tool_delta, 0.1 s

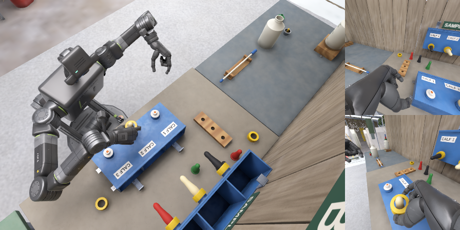R -149 952 411, 4 79 61, 100 -1 -5, 35, tips 15 12 124, 15 78 125, 6 45 63, -10 43 56, -22 42 51. L -19 878 684, -11 76 -64, -99 -1 17, 31, tips 15 -15 124, 15 -78 125, 6 -43 74, -10 -40 66, -21 -39 59. Base. Camera 1150, 4 89 45, 100 -4 0

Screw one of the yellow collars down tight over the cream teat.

R483499523500500500485t501518498i501482497m500500501r500500500l500500500 L500500500500500500501t500500500i500500500m500500499r500500499l500500500
